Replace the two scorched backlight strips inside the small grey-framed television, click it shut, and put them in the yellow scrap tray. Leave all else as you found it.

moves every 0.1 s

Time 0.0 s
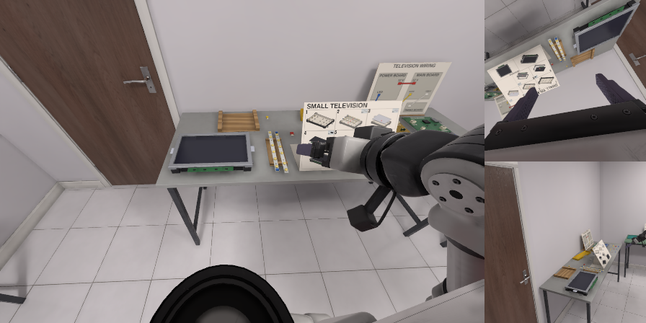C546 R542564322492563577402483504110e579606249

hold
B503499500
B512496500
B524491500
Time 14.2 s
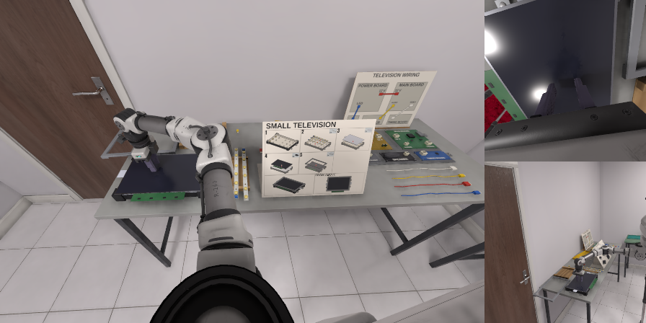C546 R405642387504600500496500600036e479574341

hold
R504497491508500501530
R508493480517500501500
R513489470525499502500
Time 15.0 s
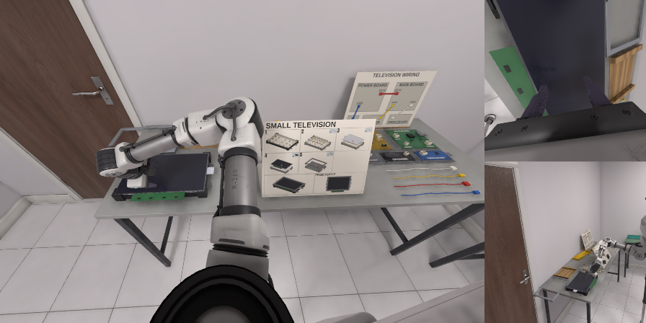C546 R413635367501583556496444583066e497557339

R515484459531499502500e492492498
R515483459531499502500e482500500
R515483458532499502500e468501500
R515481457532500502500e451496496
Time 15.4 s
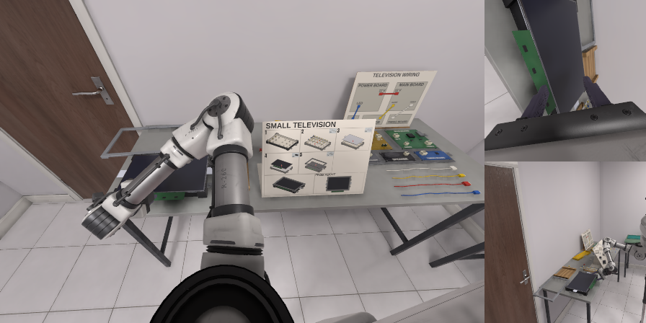C546 R419628350497551586497414551066e491554339

R515483458532500502500e433492489
R512492469528500502500e418478475
R510503483523500501500e409471459
R507508497517501501500e423480458
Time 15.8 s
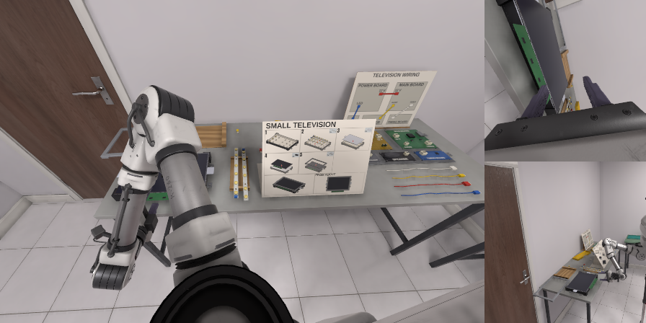C546 R424626339495517598499401517066e461546330

R504512507510501500500e457499478
R501513511504501500500
R501510508
hold
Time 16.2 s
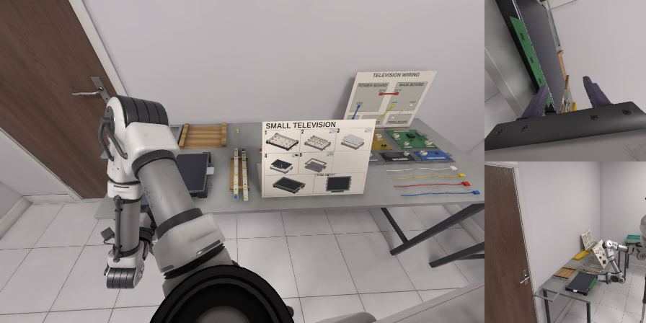C546 R425631342496511599500401511066e450547325

R500500500
hold
hold
hold
R499500500
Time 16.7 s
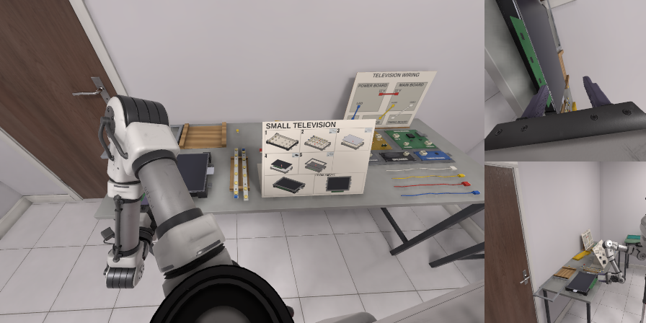C546 R425631342496511599500401511066e450547325

hold
hold
hold
R500510504
R500519509e503520509
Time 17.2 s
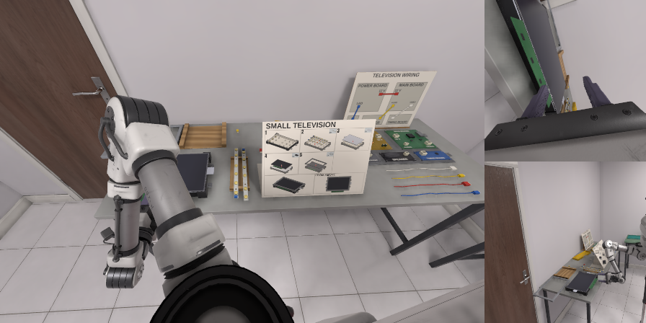C546 R424632342496511599500401511066e450549325

R501523514e509526514
R500520517e514524515
R500513520e515515512
R499507521e515506509
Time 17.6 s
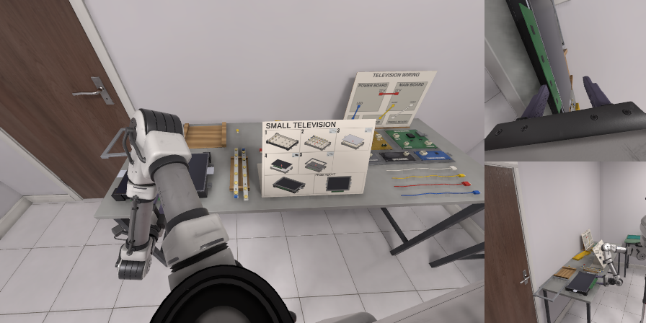C546 R424640349496511599500401511066e454557331

R499503519e512500506
R500502514e509500504
R500501507e505500502
Re504500502
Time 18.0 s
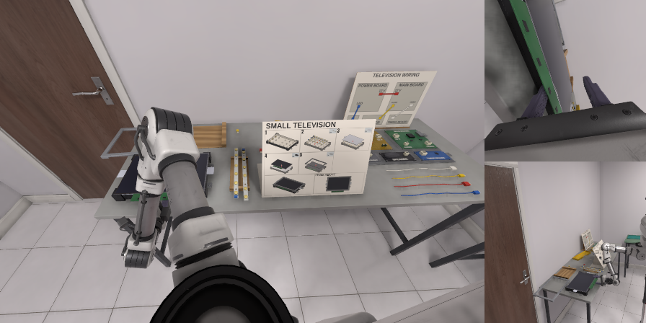C546 R424640355496511599500401511066e458558332

R500500500
R500500500500500500460
R499500500500500500460
R499500500500500500460
